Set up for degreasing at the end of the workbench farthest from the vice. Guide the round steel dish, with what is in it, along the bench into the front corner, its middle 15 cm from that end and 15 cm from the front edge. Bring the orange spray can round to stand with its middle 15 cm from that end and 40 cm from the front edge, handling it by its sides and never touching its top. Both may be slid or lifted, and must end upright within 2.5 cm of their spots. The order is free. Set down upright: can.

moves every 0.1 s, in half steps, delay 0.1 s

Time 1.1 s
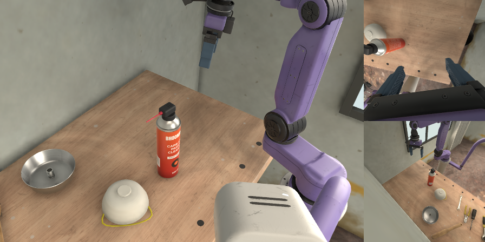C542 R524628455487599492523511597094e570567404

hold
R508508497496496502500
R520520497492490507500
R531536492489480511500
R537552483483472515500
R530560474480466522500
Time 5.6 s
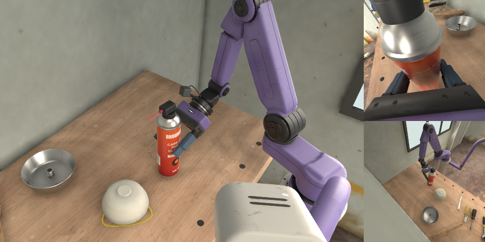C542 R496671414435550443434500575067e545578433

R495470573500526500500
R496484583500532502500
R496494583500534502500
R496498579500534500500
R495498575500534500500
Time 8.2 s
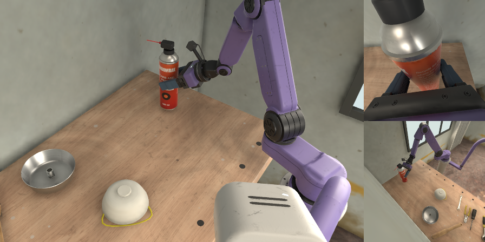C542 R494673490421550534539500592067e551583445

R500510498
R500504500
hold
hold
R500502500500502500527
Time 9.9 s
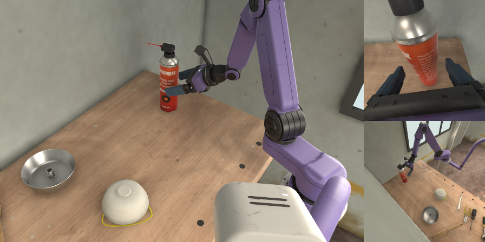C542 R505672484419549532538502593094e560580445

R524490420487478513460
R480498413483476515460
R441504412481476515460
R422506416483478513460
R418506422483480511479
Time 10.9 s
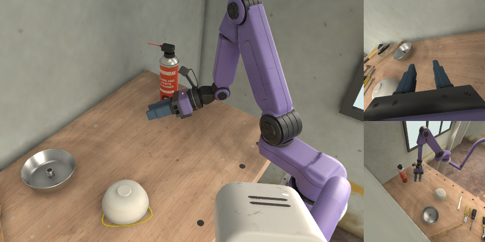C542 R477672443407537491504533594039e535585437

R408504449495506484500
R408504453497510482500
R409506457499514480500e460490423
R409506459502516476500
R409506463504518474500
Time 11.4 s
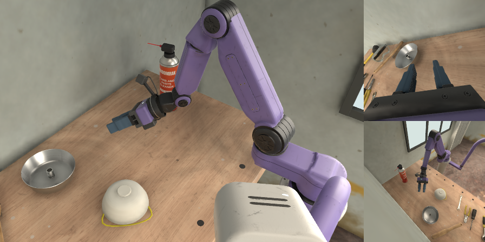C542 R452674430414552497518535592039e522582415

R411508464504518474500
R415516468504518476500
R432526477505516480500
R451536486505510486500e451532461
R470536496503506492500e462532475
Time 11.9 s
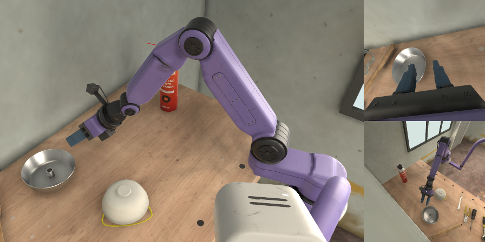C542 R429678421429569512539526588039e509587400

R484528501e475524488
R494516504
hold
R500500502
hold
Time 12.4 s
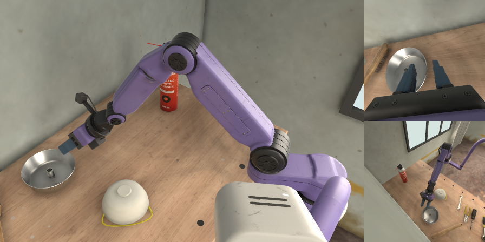C542 R426684421431571514541524588039e505591398

R498502500
R488516501
R476530502
R472540502e471540494
R474542500
R480534499
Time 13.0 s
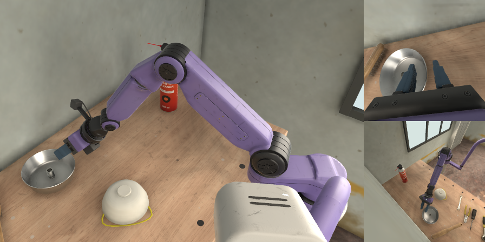C542 R421691421431571514541524588039e501597398

R488520503502500500500
R494510500
hold
hold
R500498500500500500460
hold
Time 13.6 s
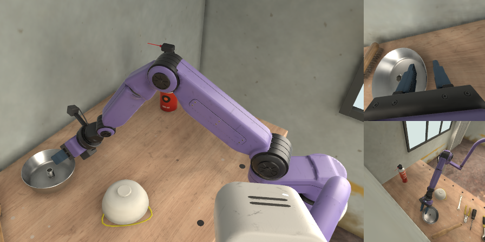C542 R418695421431571514541523588039e498602398

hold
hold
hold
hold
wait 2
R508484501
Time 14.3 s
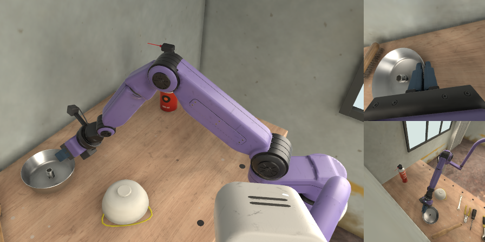C542 R418695421431571514541523588008e498602398

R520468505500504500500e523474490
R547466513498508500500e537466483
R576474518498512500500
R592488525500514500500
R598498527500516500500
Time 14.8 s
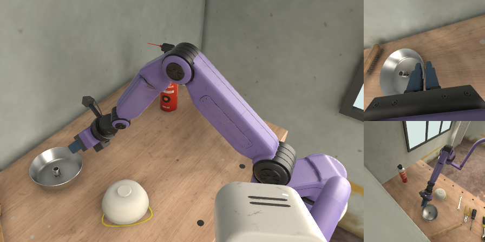C542 R434688425432571520548523584012e508593395

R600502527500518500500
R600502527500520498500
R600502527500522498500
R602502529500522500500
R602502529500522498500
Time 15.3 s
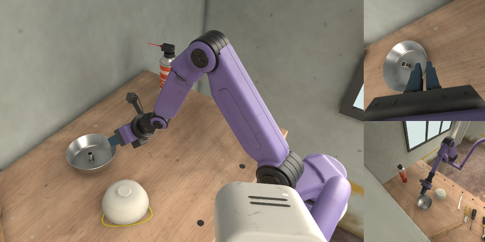C542 R460688432436570531562524575013e518587396

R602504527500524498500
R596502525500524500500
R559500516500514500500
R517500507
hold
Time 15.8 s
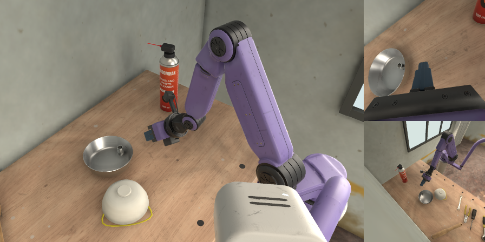C542 R482688438443571542574524563000e528583399

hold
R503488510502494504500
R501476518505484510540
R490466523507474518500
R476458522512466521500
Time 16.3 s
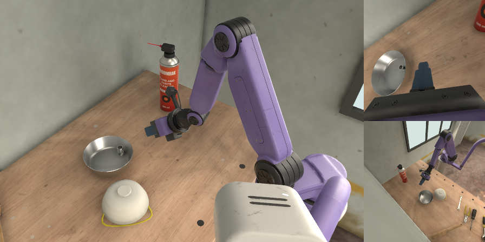C542 R481683441433564537565526572000e531582403

R455460515512460523500
R438464507512456521500
R432472499509452509500
R431482493506450498500
R439500488503452488500
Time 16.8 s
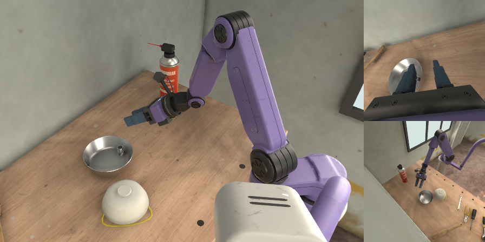C542 R465675443416553508525525593040e530584413

R451516486501458482500
R469528486501464482500
R483534489501472486500
R491530491501480490500
R496522494501486492500
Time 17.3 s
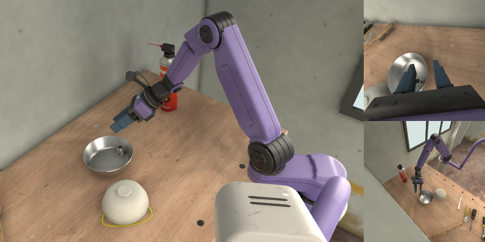C542 R457682439426565484498523597040e523588420

R498510498500492496500
hold
R500500500
hold
R498502498
R490516495
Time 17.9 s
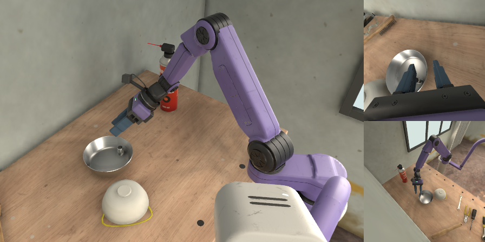C542 R456683439428566481495523597040e522590421

R477532490
R473540488
R475542490
R483534491
R490522495
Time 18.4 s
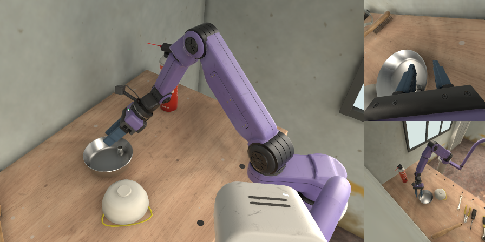C542 R450693436428566481495523597040e515597422

R494510498
hold
hold
R500500500500500500460
hold
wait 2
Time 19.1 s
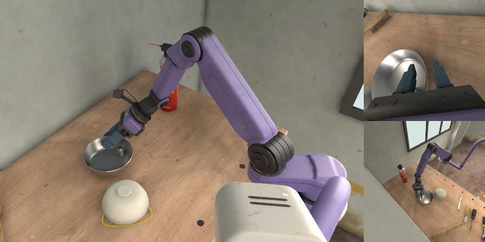C542 R449694436428566481495523597040e515598422

hold
hold
hold
hold
R508482501
R520466505500502500500
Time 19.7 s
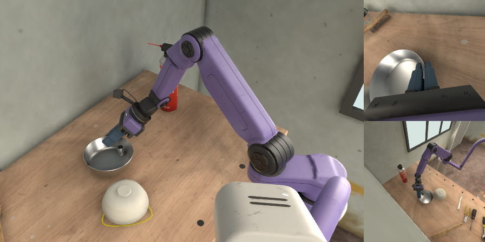C542 R450694436428566481495523597009e515597422

R547466515500508500500
R574474521498514500500
R590486525498518500500
R596498527500520500500
R596502527500522500500
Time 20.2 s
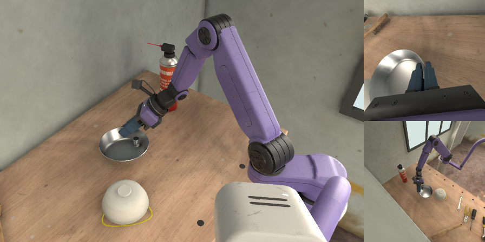C542 R468687441426566490507522597009e528588423

R598500527498524500500
R598500529498526500500
R598502529500526498500
R598502529500526498500
R600500529498526500500
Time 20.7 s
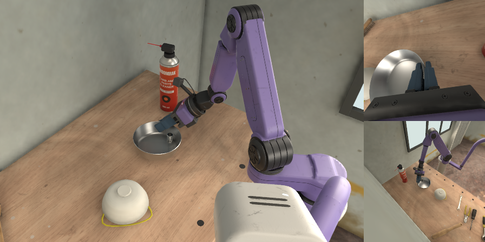C542 R492687448425566506527522594009e541585426

R601500531498528500500e567498505
R598502529500528500500e566500495
R598502529500526500500e564502493
R598502529498524500500e564502491
R600502529498524500500e564502491
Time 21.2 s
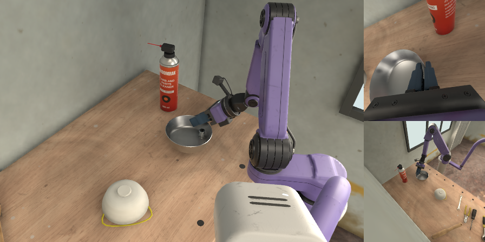C542 R523688457430566527553523582009e563584426

R600500527500524498500
R594502525500520498500
R584504524500518500500
R570506519498514500500
R557508516498510500500
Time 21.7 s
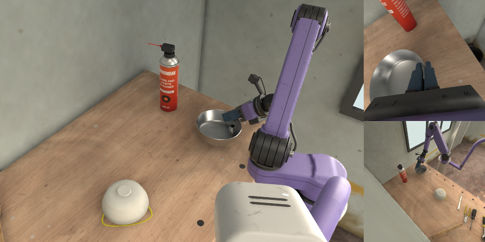C542 R549688464437566540568522570009e579585427

R539510511500506500500
R523512506500504500500
R510508503
hold
hold
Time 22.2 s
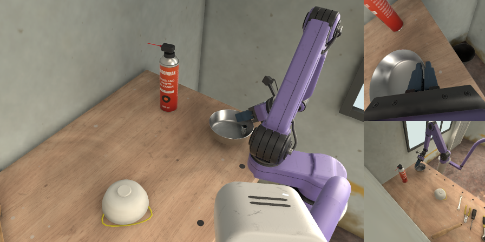C542 R557691466439567543571522567009e584587429

R498508500
R498518500
R500516498
R500510498
R500506500
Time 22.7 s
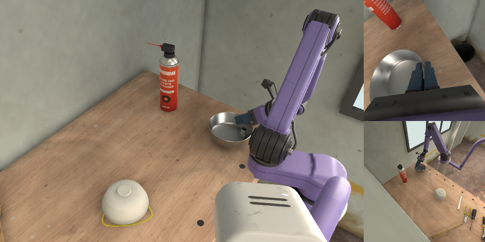C542 R556694466439567543571522567009e585590431

hold
hold
R500500500500500500531
hold
hold
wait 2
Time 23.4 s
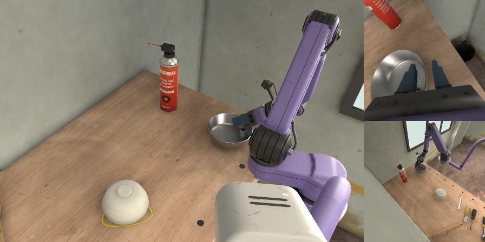C542 R556694466439567543571522567040e585590431

hold
R502490500
R506472502
R512448505
R517426509
R521416509
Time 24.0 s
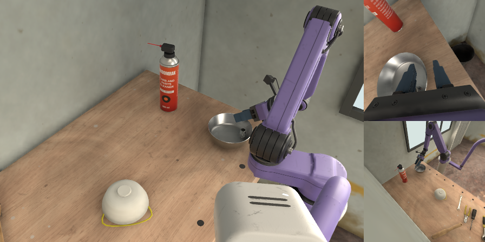C542 R558688467439567542571522567040e583585427

R519416507
R517430507
R512450505500500502500
R506470504
hold
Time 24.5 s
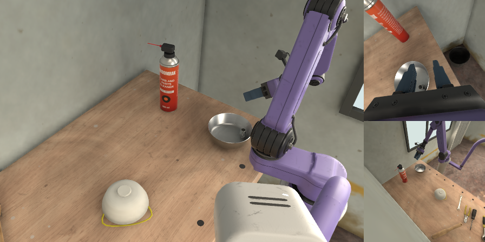C542 R563667468439566542571523567040e576573414

hold
R500500500
hold
hold
hold
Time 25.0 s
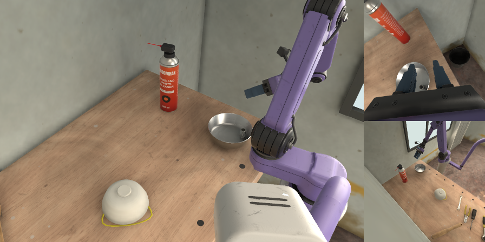C542 R563666469438566543571523567040e576573414

hold
hold
hold
hold
hold
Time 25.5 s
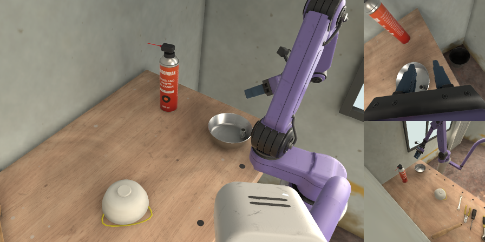C542 R563667469438566543571523567040e576573414

done
